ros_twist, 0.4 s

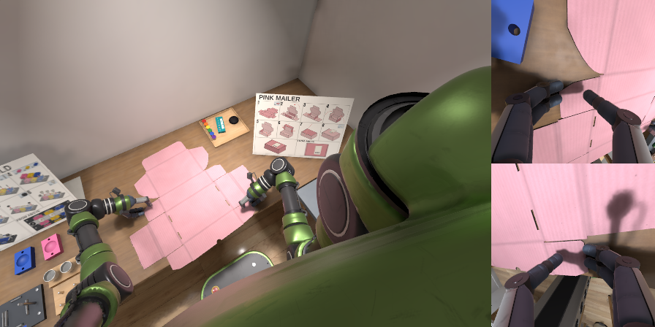R 343 -202 24, 1 37 -93, -1 -93 -37, 30, tips 0 -24 145, 12 23 147, -12 23 147. L 560 190 24, 0 -38 -93, 0 -93 38, 30, tips 0 24 145, 12 -23 146, -12 -24 146. Base. Camera 89 -34 914, 42 -26 -87, -52 -85 0

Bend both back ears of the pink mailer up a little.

right_twist: {linear: {x: 0.002, y: 0.012, z: 0.004}, angular: {x: 0.01, y: 0.00, z: 0.02}}
right_gripper: {position: 0.031}
right_thumb: {thumb_x: 0.000, thumb_y: 0.000, thumb_z: 0.000}
right_index: {index_x: 0.000, index_y: 0.000, index_z: 0.000}
right_middle: {middle_x: 0.000, middle_y: 0.000, middle_z: 0.000}
left_twist: {linear: {x: 0.000, y: -0.007, z: -0.001}, angular: {x: 0.00, y: 0.00, z: 0.00}}
left_gripper: {position: 0.030}
left_thumb: {thumb_x: 0.000, thumb_y: 0.000, thumb_z: 0.000}
left_index: {index_x: 0.000, index_y: 0.000, index_z: 0.000}
left_middle: {middle_x: 0.000, middle_y: 0.005, middle_z: 0.000}
cmd_vel: {linear: {x: 0.000, y: 0.000}, angular: {z: 0.000}}
